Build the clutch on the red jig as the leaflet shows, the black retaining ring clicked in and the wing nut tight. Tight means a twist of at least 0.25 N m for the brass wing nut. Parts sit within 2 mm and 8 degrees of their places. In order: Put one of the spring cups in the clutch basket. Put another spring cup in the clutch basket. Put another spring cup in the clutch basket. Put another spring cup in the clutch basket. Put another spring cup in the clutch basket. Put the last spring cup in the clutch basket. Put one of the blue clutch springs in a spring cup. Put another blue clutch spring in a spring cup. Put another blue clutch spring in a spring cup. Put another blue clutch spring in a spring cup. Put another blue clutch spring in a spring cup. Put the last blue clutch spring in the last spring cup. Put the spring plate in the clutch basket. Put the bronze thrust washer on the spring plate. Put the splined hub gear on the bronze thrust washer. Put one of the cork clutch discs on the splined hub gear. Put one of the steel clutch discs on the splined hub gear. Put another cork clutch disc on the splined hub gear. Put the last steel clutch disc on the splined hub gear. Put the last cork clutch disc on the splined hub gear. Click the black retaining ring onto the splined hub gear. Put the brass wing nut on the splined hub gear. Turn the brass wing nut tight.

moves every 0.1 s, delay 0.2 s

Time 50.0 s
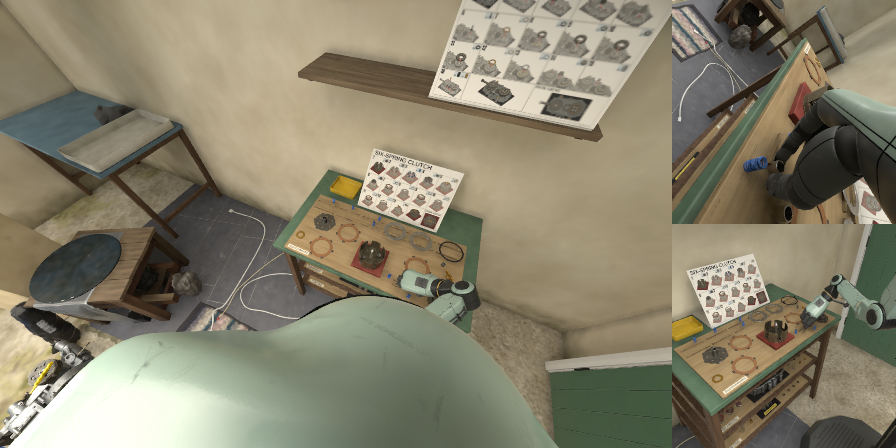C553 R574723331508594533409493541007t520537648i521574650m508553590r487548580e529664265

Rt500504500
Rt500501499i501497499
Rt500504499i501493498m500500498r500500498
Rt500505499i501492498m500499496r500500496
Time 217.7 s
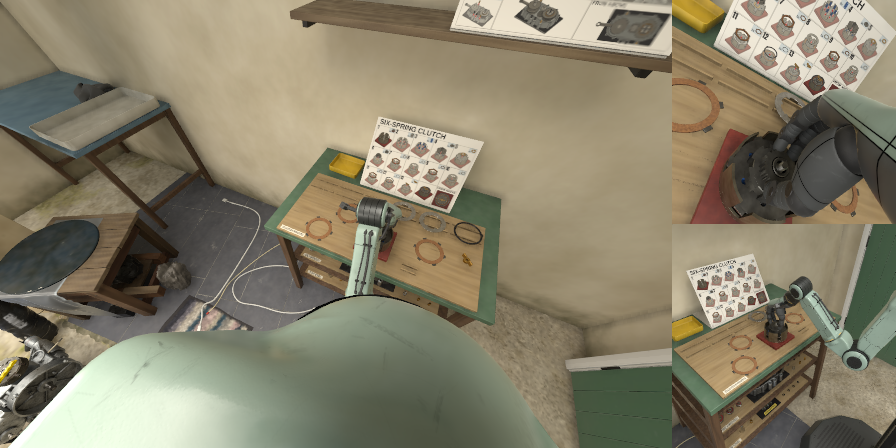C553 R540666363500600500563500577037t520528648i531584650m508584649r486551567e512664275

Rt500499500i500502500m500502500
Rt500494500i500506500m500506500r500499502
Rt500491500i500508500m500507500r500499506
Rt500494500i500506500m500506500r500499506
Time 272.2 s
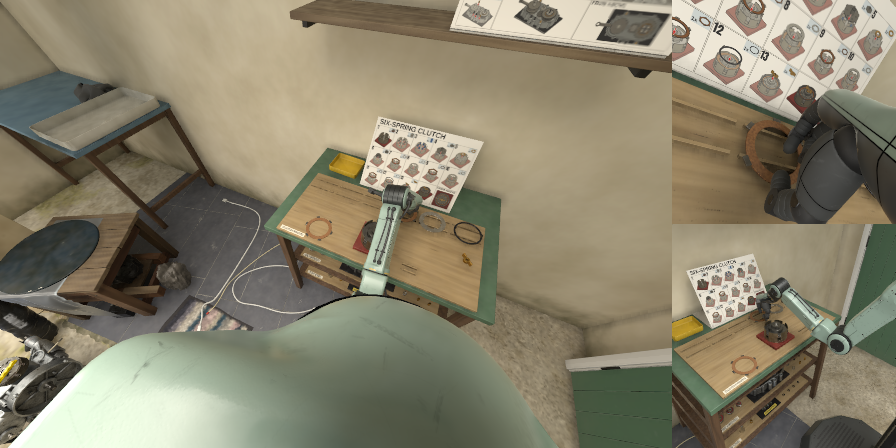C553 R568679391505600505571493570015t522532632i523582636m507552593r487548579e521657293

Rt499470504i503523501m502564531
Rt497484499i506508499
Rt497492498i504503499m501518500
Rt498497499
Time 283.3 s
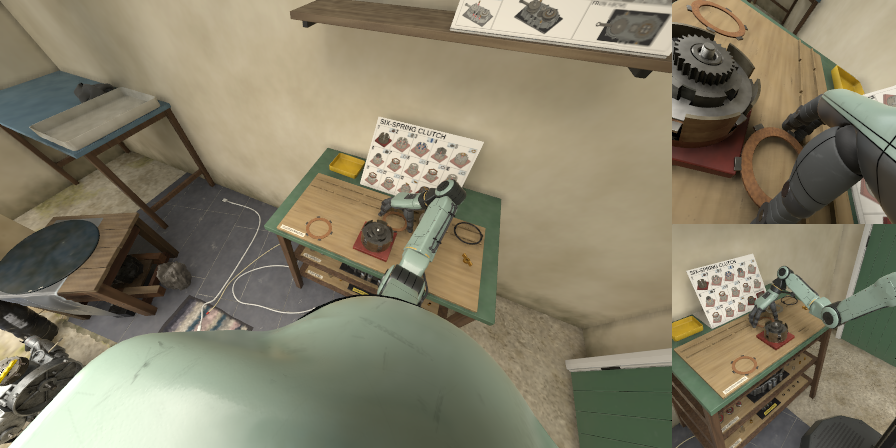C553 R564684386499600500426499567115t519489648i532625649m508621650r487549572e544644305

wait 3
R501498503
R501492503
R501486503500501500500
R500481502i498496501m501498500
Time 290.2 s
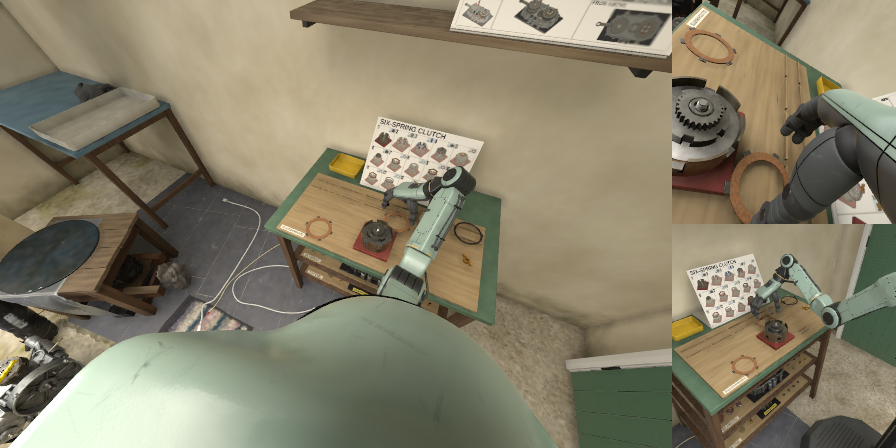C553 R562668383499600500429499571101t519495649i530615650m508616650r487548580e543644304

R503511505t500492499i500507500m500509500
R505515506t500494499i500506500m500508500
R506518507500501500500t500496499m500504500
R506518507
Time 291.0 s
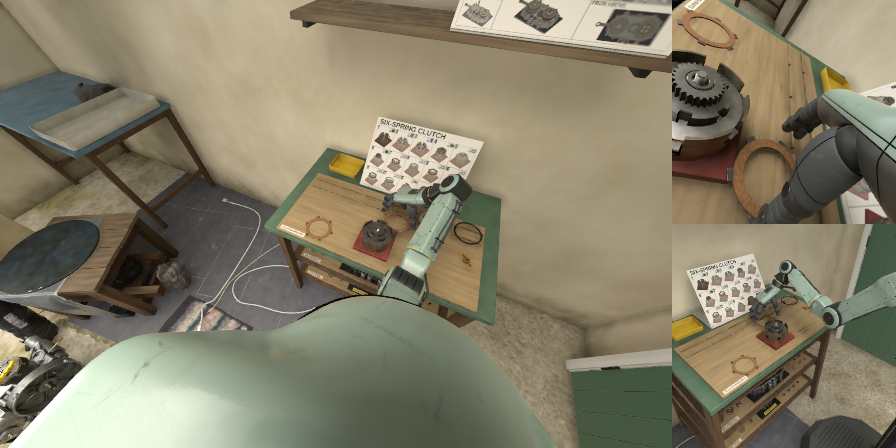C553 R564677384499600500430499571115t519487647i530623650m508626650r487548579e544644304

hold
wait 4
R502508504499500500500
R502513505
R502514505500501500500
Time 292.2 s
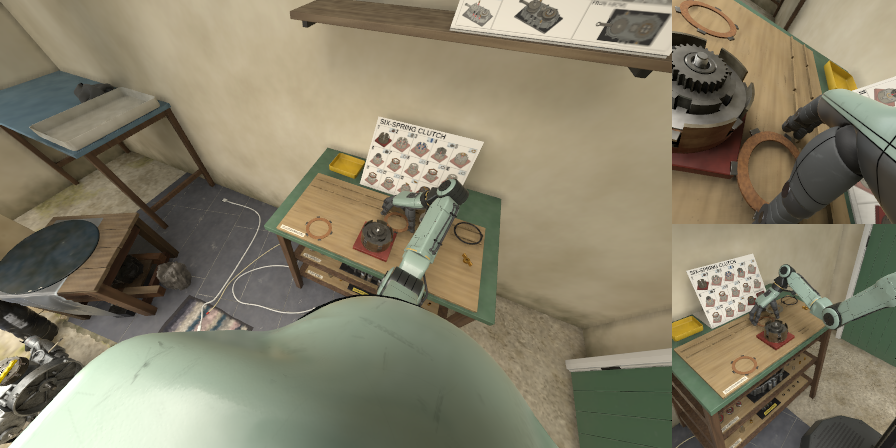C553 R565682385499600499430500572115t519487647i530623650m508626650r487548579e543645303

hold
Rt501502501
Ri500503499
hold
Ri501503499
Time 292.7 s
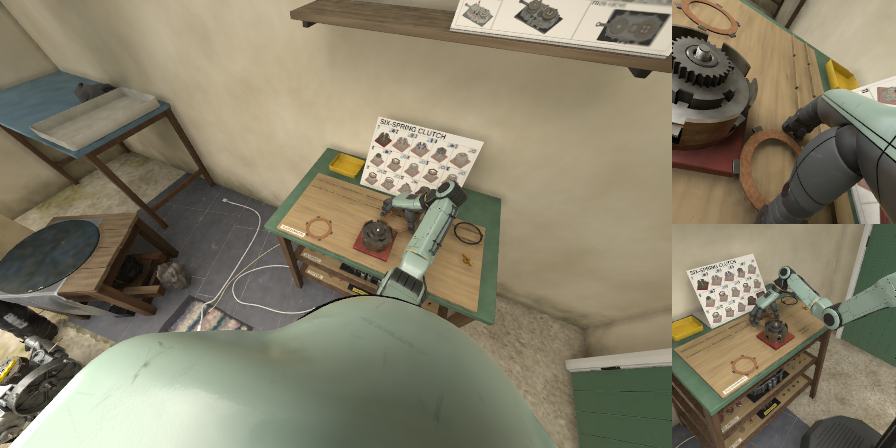C553 R565684385499600500430500571115t519485647i530623650m508625650r487548579e543645303

Rt500503501i501503499
hold
Rt500503501i500497501m500497500
Rt500501500i499492501m500494500
Ri499491501m500495500
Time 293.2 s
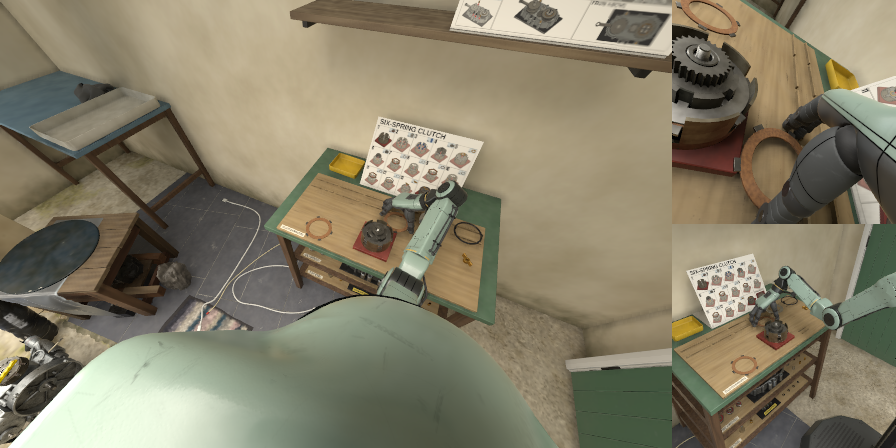C553 R565684385499600500430500571115t520488648i531627649m508626650r487548579e543645303

Rt500505501i500501500m499500500
R501503503t500509502i500503500m500501500r500500497
Rr500500496
Rt500509502i499494501m500495500
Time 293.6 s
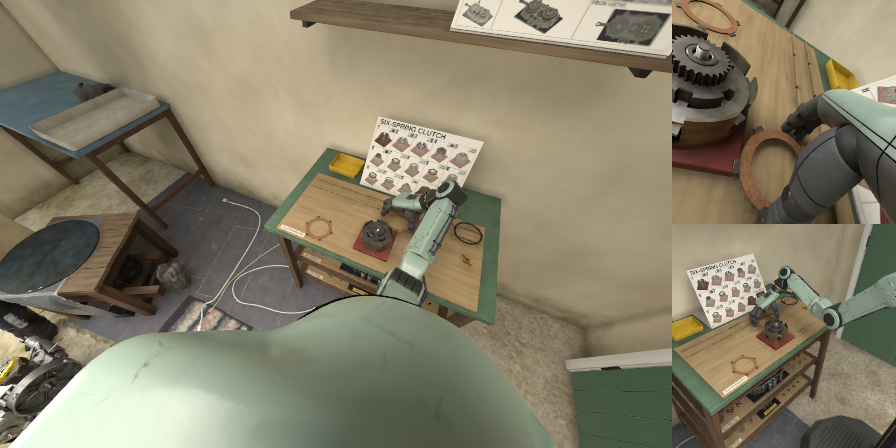C553 R565684385499600500430500572115t520486647i531622649m508622650r487548579e543645303

Rr500500497
Ri499498500r500500497
hold
Ri499504499m501495501r500501498
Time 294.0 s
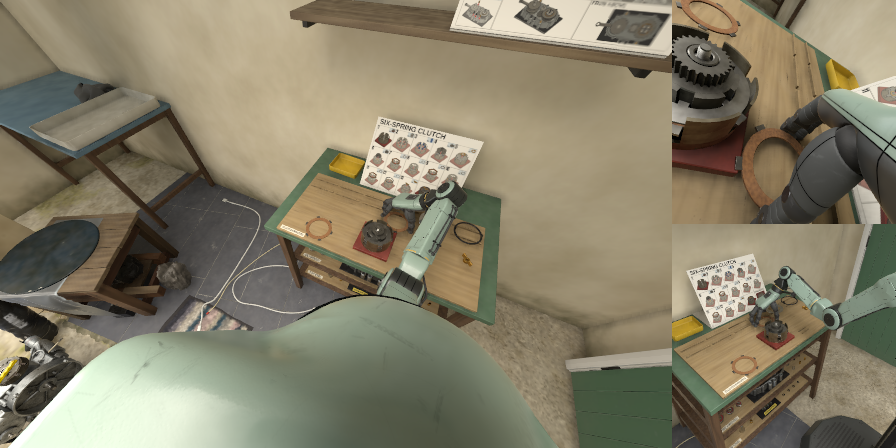C553 R565684385499600500430500571113t520489648i532619651m507624649r487548575e543645303

hold
hold
hold
Rt499507502i498500500m502494501r500501499
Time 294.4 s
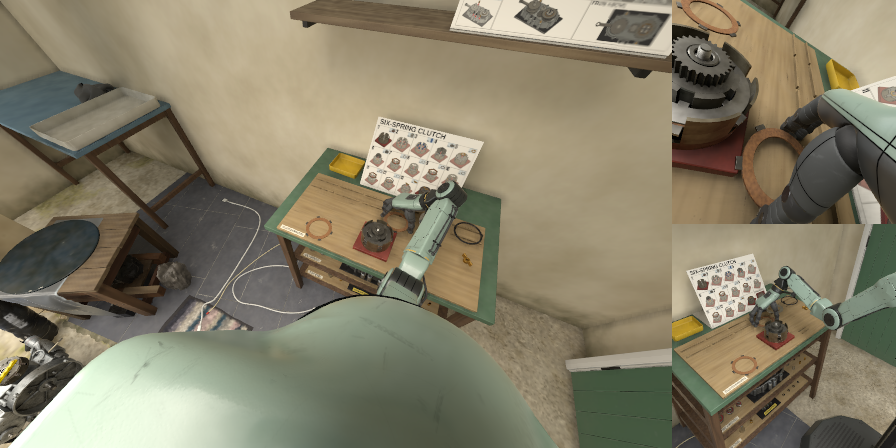C553 R565684385499600500430500571113t520490648i532620651m507624650r487549572e543645303

R501500504
R501496504
R501490503
R500485503
R499480502500501500500
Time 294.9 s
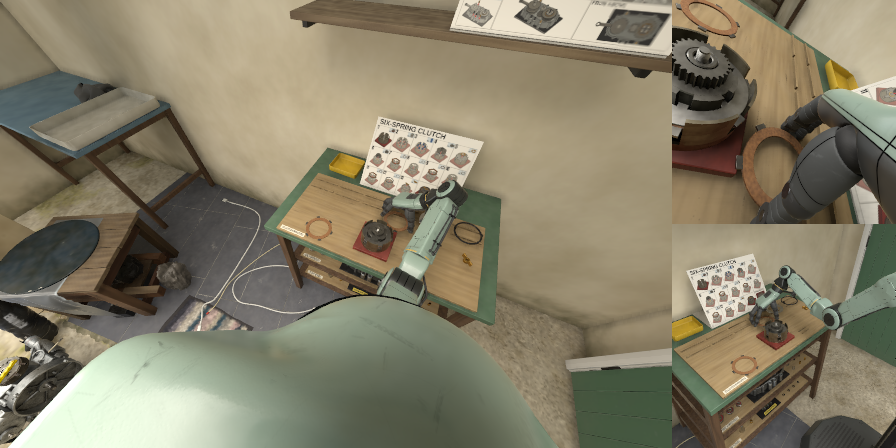C553 R565682385499600500430500572114t519491648i532622650m508625650r487550571e543645303

R498476501500502500500
R495473498500505500500
R490473493500508500500
R485477488500512500500
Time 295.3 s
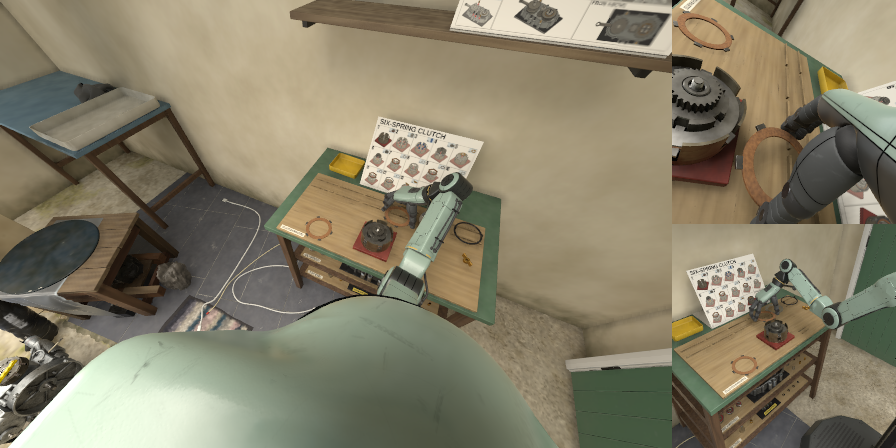C553 R564674384500600500431500572114t519491649i532622650m508625650r487550571e543645304

R481484486500515500500
R480490485500517499500
R480493485500517499500
R481495486501517499500
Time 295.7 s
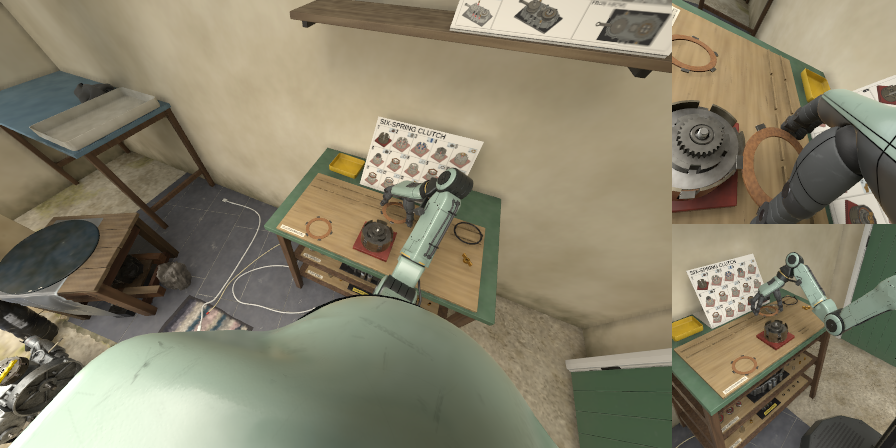C553 R559662380501600501443499582114t519491649i532622650m508625650r487550571e538650299

R481497486501517499500
R481503485500517500500
R480510485500516499500
R482514487500513499500
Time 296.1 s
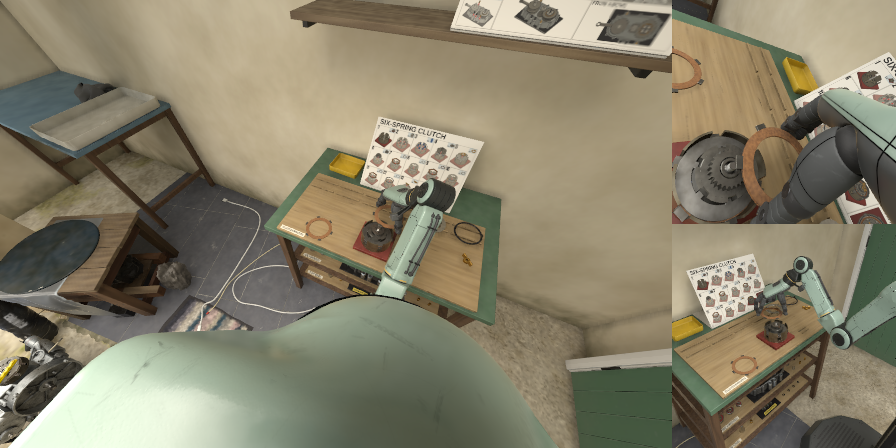C553 R549658371504600502470499595114t519491649i532622650m508625650r487550571e529657289

R487515490500510499500
R492513495500506500500
hold
R500504502
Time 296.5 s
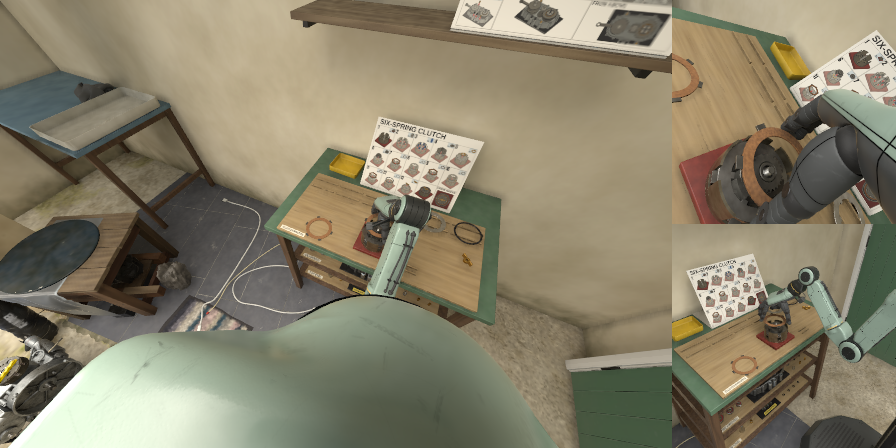C553 R542663364505600502491498600114t519491649i532622650m508625650r487550571e520663278

hold
hold
hold
hold
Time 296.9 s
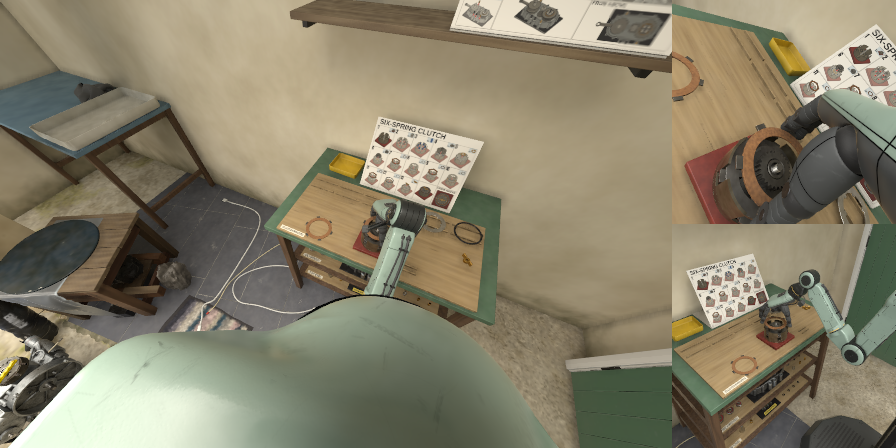C553 R541665363505600502493498600114t519491649i532622650m508625650r487550571e518663276

R499501502
hold
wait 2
R500505501502499499500
R499508499505498499500
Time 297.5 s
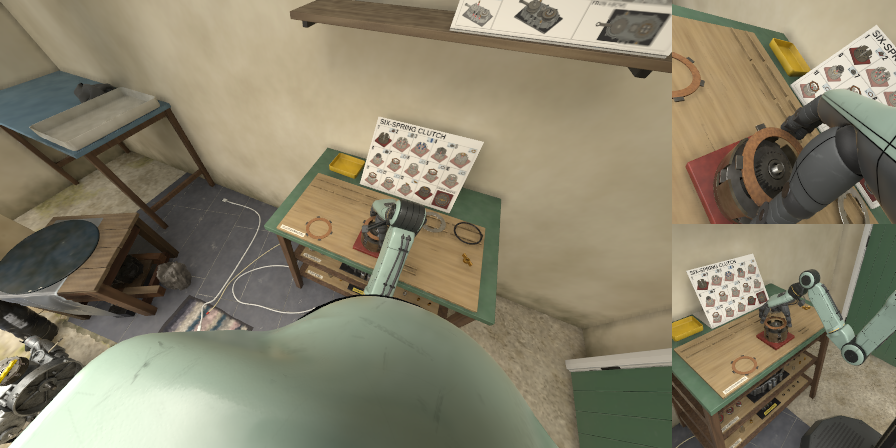C553 R540664363505600502492498600114t519491649i532622650m508625650r487550571e518663277

R499508498506498499500
R500507498505498499500
R500508500
R500509502
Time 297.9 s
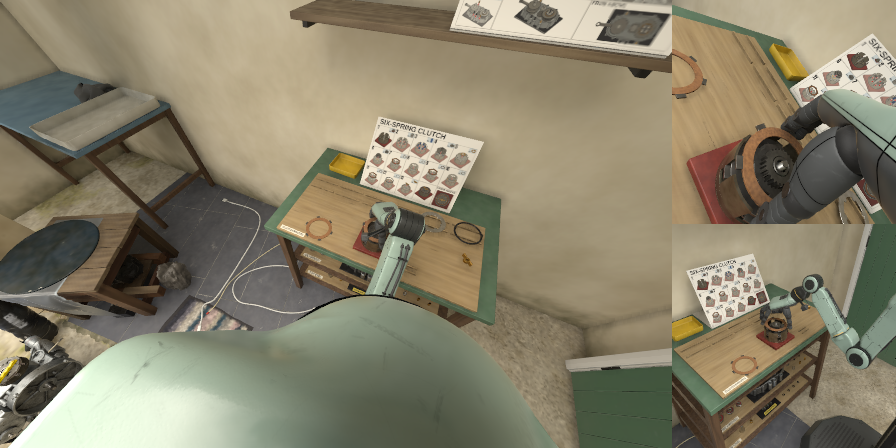C553 R540667362507599509490492599114t519491649i532622650m508625650r487550571e516665271

R501507502498500500500
R501505502495501501500
R501505503494501501500
R500506503494500500500
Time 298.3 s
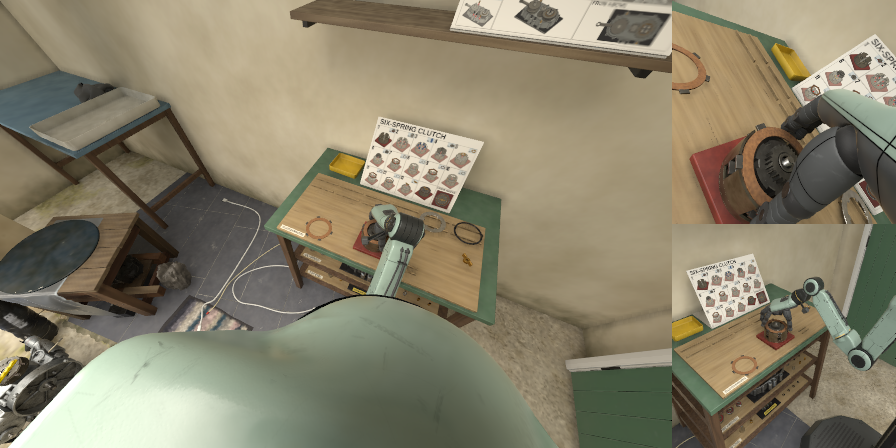C553 R540669362507599508489492599114t520491649i532622650m508625650r487550571e516665269

R500505502t499506501i498497500
hold
hold
hold
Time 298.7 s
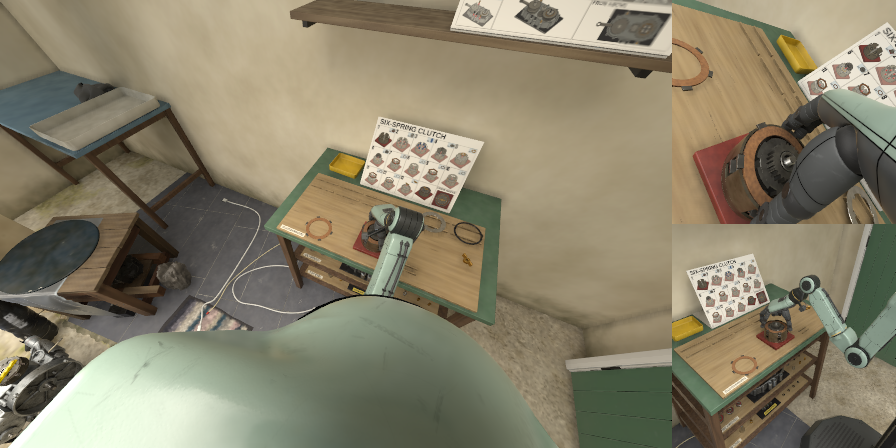C553 R540670362506600502490498599115t519491648i532624649m508625650r487550571e517665272

hold
hold
hold
R500503501
R500504501
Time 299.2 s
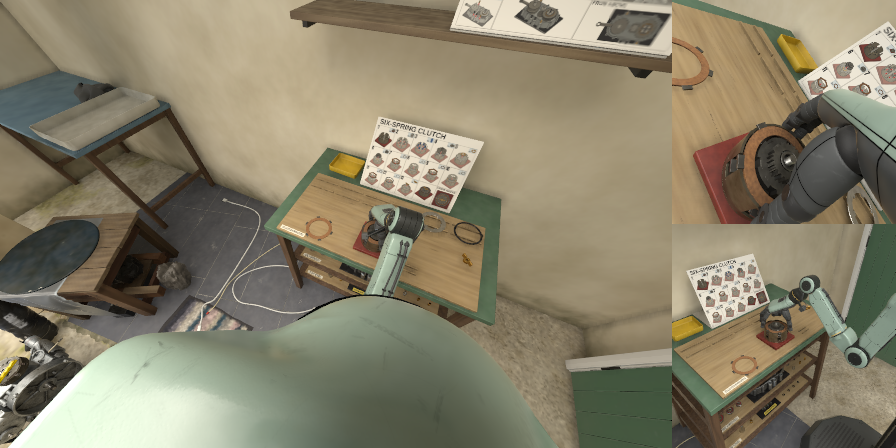C553 R540670362506600502490499599115t519491648i531624649m508625650r487550571e517665272

hold
Ri498495502
R500503502
hold
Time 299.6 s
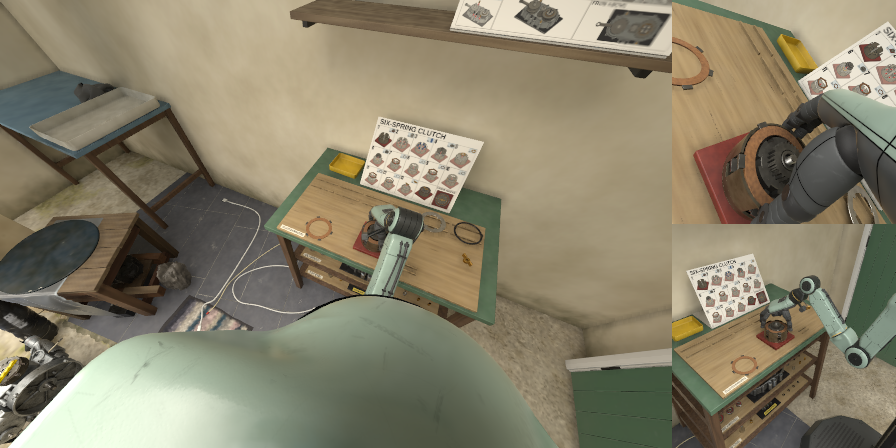C553 R540670362506600502490498599115t519491648i531625649m508625650r487550571e517665272

hold
Rt500504501i499496501m501495500
Rt500502500i500499500m500498500
Rt500499500i500501500m500501500
hold
Rt500499500i500501500
hold
Rt500498499i500501500
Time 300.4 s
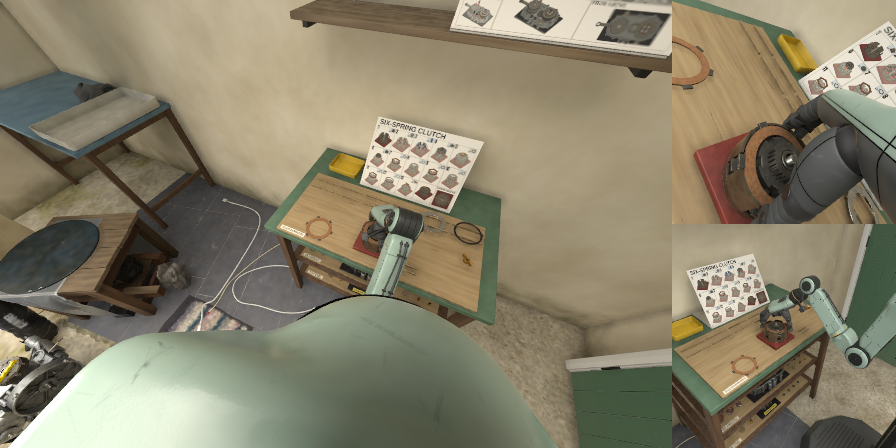C553 R540671362506600502490498599115t519489648i531627649m508626650r487550571e517665272

hold
Rm500499500
Rm501498500
hold
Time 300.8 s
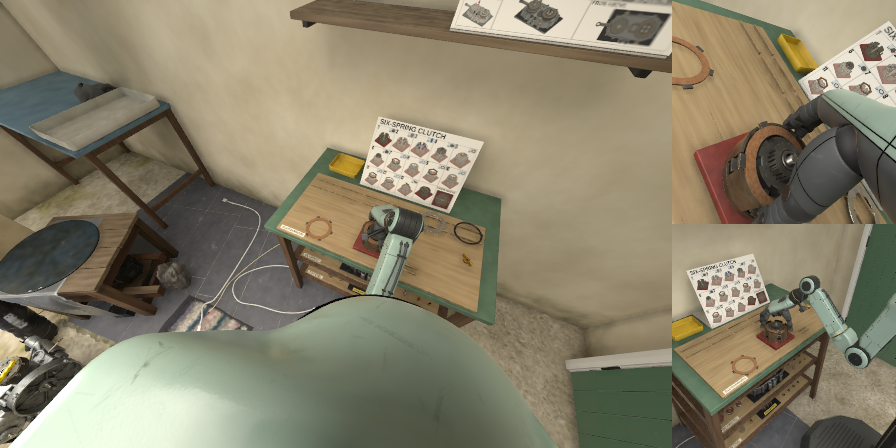C553 R540671362506600502490498599115t519488647i531627648m508627650r487550571e517665272

hold
Ri499501500
hold
hold
Rm500498501
hold
Ri501500500
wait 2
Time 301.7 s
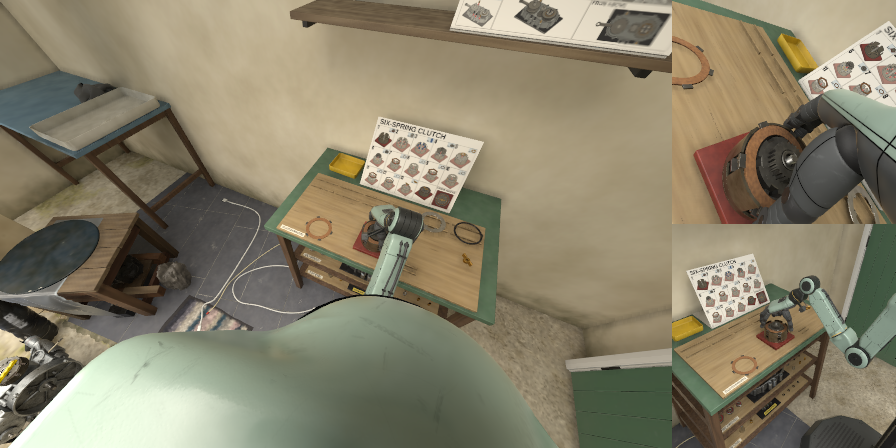C553 R540671362506600502490499599115t519487647i531628648m508626650r487550571e517665272

hold
hold
hold
hold
Rm501497500
hold
hold
hold
hold
hold
hold
hold
hold
hold
Rm500498500
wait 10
Rm501498500
hold
hold
hold
hold
hold
hold
hold
R500499502m501497501
R500496501
R500492501
R500490502
R500488502m500497500
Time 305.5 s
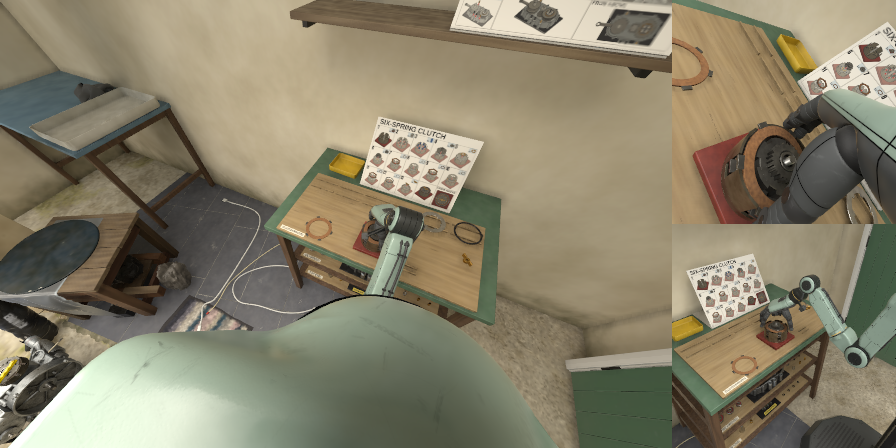C553 R540669362506600502490499599115t519487647i531628648m508626650r487550571e517664273

R500488502
R500492502
Rm499500500
Rt500499500i500499501m500502500r500499504
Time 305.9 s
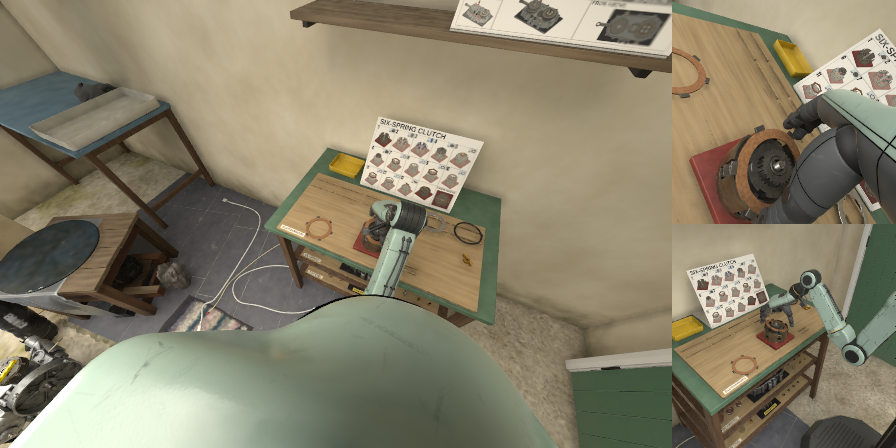C553 R540664362506600502490498599115t519487647i531628648m508624650r487550571e518664276

Ri500498501r500499506
Rm500502500r500499506
Rt501501500r500499504
Ri498499500m499493500
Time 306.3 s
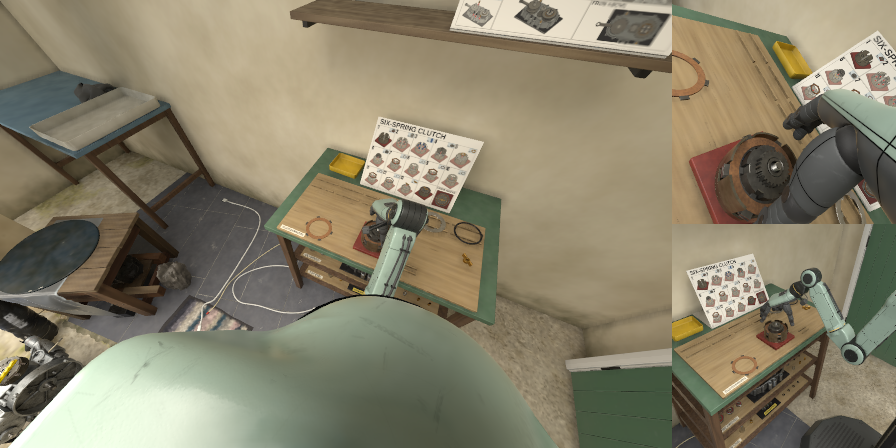C553 R540663362506600502490499599115t519486647i531628648m508624650r487550574e519663277

Ri494499500m498465493
Ri491500499m499438470
Ri492500499m500441452r500500501
Ri495500500m500467451
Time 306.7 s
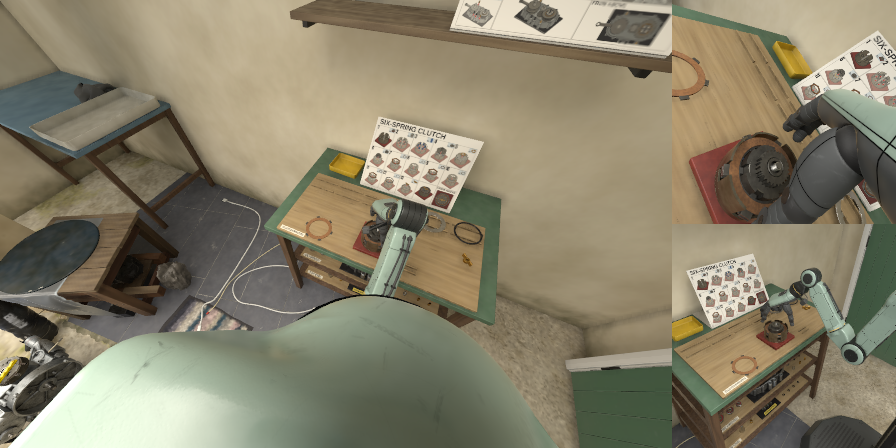C553 R540663362506600502490499599112t520487647i529625649m507612649r487548579e519663277

Ri497500500
hold
Rm501499496
hold
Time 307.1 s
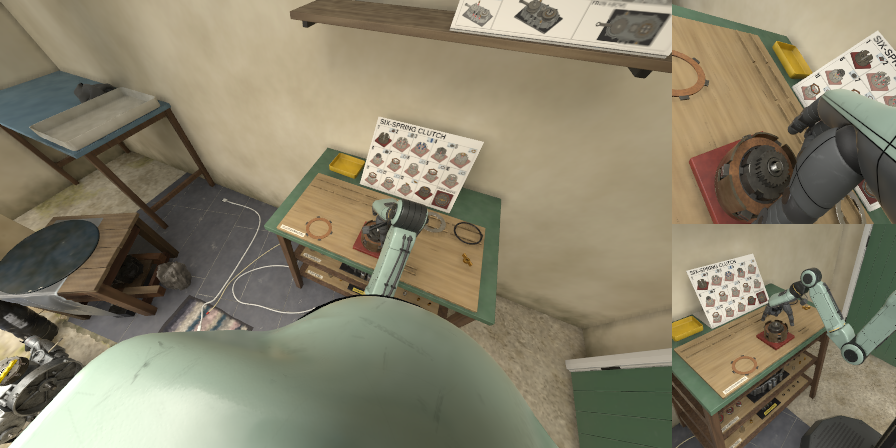C553 R540663362506600502490499599083t520487647i520626648m507553594r487548580e519663277

hold
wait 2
R507500506t500501501
R516497509
R524496512499501501500
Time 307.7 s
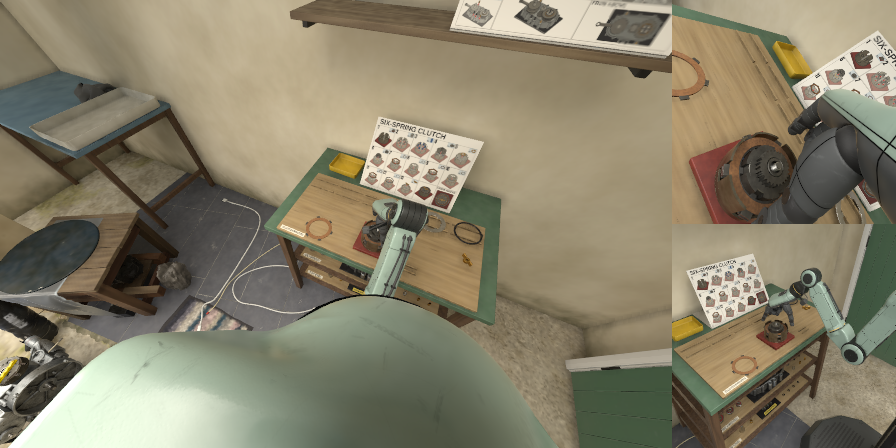C553 R540663362506600502490499599082t520487647i520625649m508552590r487548580e519663277

R531497514
R539498517500500501500
R544500519500500501500
R546504520500501501500
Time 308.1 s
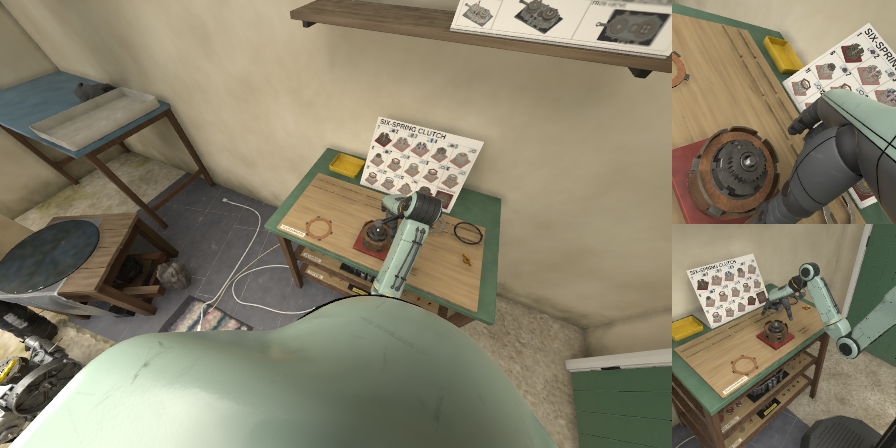C553 R550661366505600501490499600081t520488648i520625649m508552590r487548580e524661283

R547508521500501501500
R547513521500501501500
R546517521500501501500
R545521520500501501500
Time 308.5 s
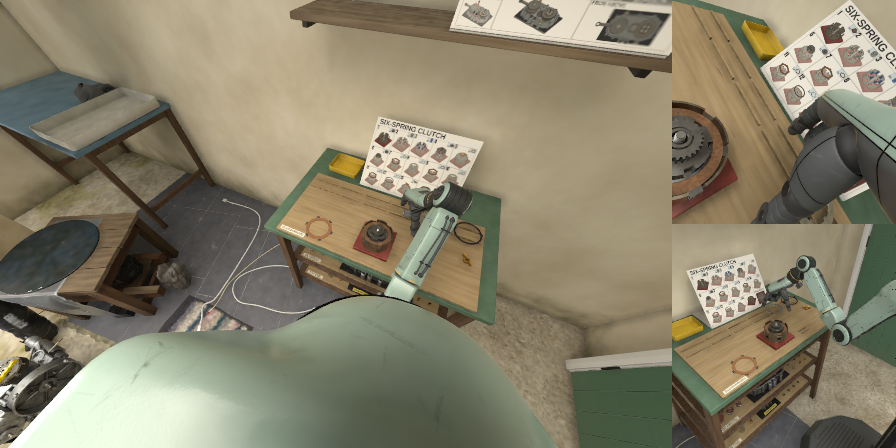C553 R570662373503600500491500600081t520488648i520625649m508552590r487548580e536655291

R542524519
R538524517501501500500
R533522515
R526519513
